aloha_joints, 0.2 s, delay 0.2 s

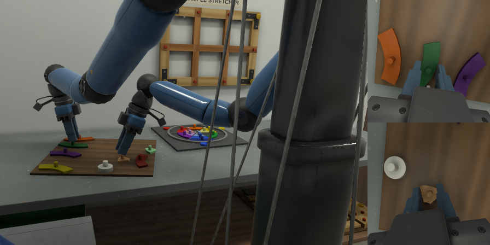R joints -44 28 78 16 -89 -44, 450 231 49, 0 39 -92, 100 0 0, 28. L joints 20 44 52 10 -102 -123, 629 372 47, -6 -20 -98, -97 26 1, 28. Torso joints 676. Base. Camera -544 402 409, 90 -35 -26, -35 -94 4
[0.345, 0.762, 0.900, 0.176, -1.787, -2.149, 0.30, -0.773, 0.480, 1.365, 0.280, -1.560, -0.763, 0.30, 0.676, 0.000, 0.000, 0.000]

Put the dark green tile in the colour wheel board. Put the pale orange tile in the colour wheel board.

[0.345, 0.758, 0.865, 0.176, -1.740, -2.158, 0.30, -0.773, 0.474, 1.329, 0.281, -1.517, -0.774, 0.30, 0.676, 0.000, 0.000, 0.000]
